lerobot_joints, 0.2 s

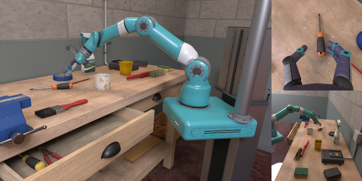R joints 29 49 65 30 44 15, 645 -226 968, 67 8 -74, 13 -99 1, 47, tips 0 -32 122, 10 30 123, -10 30 123. Torso joints 529. Camera 478 843 1214, -16 -94 -30, -99 16 4
{"j1.pos": 29.4, "j2.pos": 48.9, "j3.pos": 64.8, "j4.pos": 29.6, "j5.pos": 43.6, "j6.pos": 14.9, "grip.pos": 45, "thumb_x.pos": 0.0, "thumb_y.pos": -31.6, "thumb_z.pos": 122.2, "index_x.pos": 9.7, "index_y.pos": 30.3, "index_z.pos": 123.2, "middle_x.pos": -9.7, "middle_y.pos": 30.3, "middle_z.pos": 123.2, "t1.pos": 528.7}

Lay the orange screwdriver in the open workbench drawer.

{"j1.pos": 31.2, "j2.pos": 52.8, "j3.pos": 63.3, "j4.pos": 37.4, "j5.pos": 42.5, "j6.pos": 6.9, "grip.pos": 45, "thumb_x.pos": 0.0, "thumb_y.pos": -31.2, "thumb_z.pos": 122.6, "index_x.pos": 9.7, "index_y.pos": 30.2, "index_z.pos": 123.4, "middle_x.pos": -9.7, "middle_y.pos": 30.2, "middle_z.pos": 123.4, "t1.pos": 528.7}
